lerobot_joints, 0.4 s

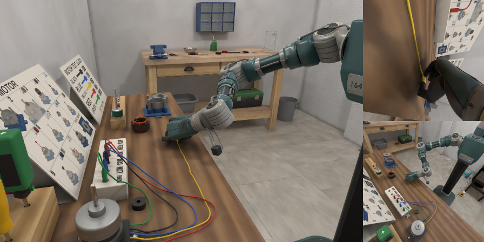R joints 54 48 -76 105 7 -101 41, 543 -307 822, -8 -77 -64, 100 -10 -1, 5, tips 17 33 106, 18 62 108, 6 43 74, -10 40 66, -21 39 60. Torso joints 646. Base. Camera 773 449 1222, -29 -88 -38, -95 32 -1
{"j1.pos": 54.1, "j2.pos": 48.2, "j3.pos": -76.3, "j4.pos": 104.9, "j5.pos": 7.1, "j6.pos": -100.5, "j7.pos": 41.2, "grip.pos": 6, "thumb_x.pos": 17.2, "thumb_y.pos": 32.6, "thumb_z.pos": 106.1, "index_x.pos": 17.9, "index_y.pos": 62.3, "index_z.pos": 107.6, "middle_x.pos": 6.4, "middle_y.pos": 43.4, "middle_z.pos": 74.4, "ring_x.pos": -10.2, "ring_y.pos": 40.0, "ring_z.pos": 66.2, "little_x.pos": -21.4, "little_y.pos": 39.1, "little_z.pos": 59.6, "t1.pos": 645.7, "forward.pos": 0.0, "left.pos": 0.0, "turn_left.pos": 0.0}

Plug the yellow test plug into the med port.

{"j1.pos": 53.9, "j2.pos": 48.1, "j3.pos": -76.5, "j4.pos": 104.7, "j5.pos": 7.2, "j6.pos": -100.4, "j7.pos": 41.1, "grip.pos": 0, "thumb_x.pos": 17.3, "thumb_y.pos": 36.2, "thumb_z.pos": 106.1, "index_x.pos": 18.9, "index_y.pos": 56.2, "index_z.pos": 108.0, "middle_x.pos": 6.4, "middle_y.pos": 43.5, "middle_z.pos": 74.6, "ring_x.pos": -10.2, "ring_y.pos": 40.1, "ring_z.pos": 66.0, "little_x.pos": -20.9, "little_y.pos": 39.0, "little_z.pos": 58.9, "t1.pos": 645.4, "forward.pos": 0.0, "left.pos": 0.1, "turn_left.pos": 0.0}
